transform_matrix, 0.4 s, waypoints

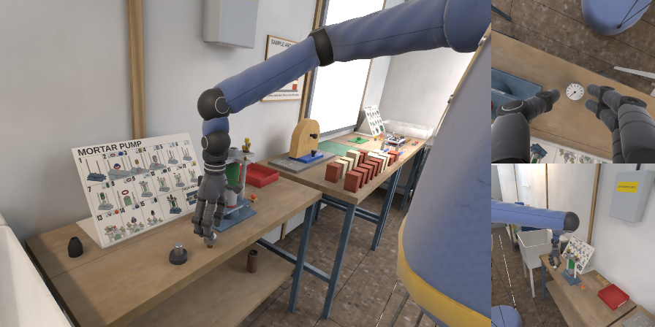R 660 -107 71, 0 -1 -100, -32 95 0, 45, tips 0 -35 177, 15 33 178, -15 33 178. Base. Camera 149 402 528, 59 -74 -33, -76 -65 9
matrix: -0.948 -0.318 -0.004 0.660 -0.318 0.948 -0.005 -0.107 0.005 -0.004 -1.000 0.071; gripper: 0.045; thumb: 0.000 -0.035 0.177; index: 0.015 0.033 0.178; middle: -0.015 0.033 0.178
base: 0.000 0.000 0.000

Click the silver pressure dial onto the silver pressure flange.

matrix: -0.948 -0.318 0.000 0.660 -0.318 0.948 0.006 -0.105 -0.002 0.006 -1.000 0.041; gripper: 0.046; index: 0.015 0.032 0.178; middle: -0.015 0.032 0.178
